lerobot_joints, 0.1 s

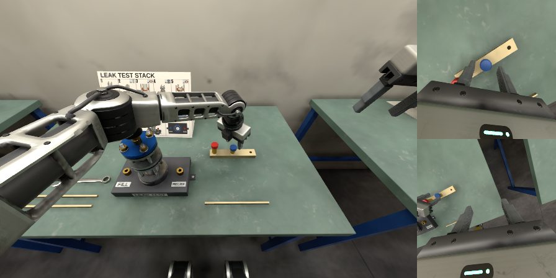R joints 118 79 -93 110 95 -103 -138, 394 -392 1120, 21 -4 -98, -20 -98 0, 64. L joints 82 -2 -98 66 -100 66 26, 503 -105 886, 18 -18 -97, -70 -71 0, 49. Torso joints 426. Base. Head 0 46. Camera 120 0 1300, 70 0 -72, 0 -100 0
{"right_j1.pos": 118.4, "right_j2.pos": 79.3, "right_j3.pos": -93.0, "right_j4.pos": 109.6, "right_j5.pos": 95.2, "right_j6.pos": -102.5, "right_j7.pos": -138.2, "right_grip.pos": 59, "left_j1.pos": 82.5, "left_j2.pos": -2.2, "left_j3.pos": -97.7, "left_j4.pos": 65.8, "left_j5.pos": -100.5, "left_j6.pos": 66.5, "left_j7.pos": 26.3, "left_grip.pos": 44, "t1.pos": 425.6, "forward.pos": 0.0, "left.pos": 0.0, "turn_left.pos": 0.0, "pan.pos": -0.1, "tilt.pos": 45.8}

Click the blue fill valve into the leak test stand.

{"right_j1.pos": 118.4, "right_j2.pos": 79.3, "right_j3.pos": -93.0, "right_j4.pos": 109.6, "right_j5.pos": 95.2, "right_j6.pos": -102.5, "right_j7.pos": -138.2, "right_grip.pos": 59, "left_j1.pos": 80.8, "left_j2.pos": -3.3, "left_j3.pos": -98.7, "left_j4.pos": 63.4, "left_j5.pos": -101.2, "left_j6.pos": 65.3, "left_j7.pos": 25.3, "left_grip.pos": 44, "t1.pos": 425.6, "forward.pos": 0.0, "left.pos": 0.0, "turn_left.pos": 0.0, "pan.pos": 0.0, "tilt.pos": 45.8}
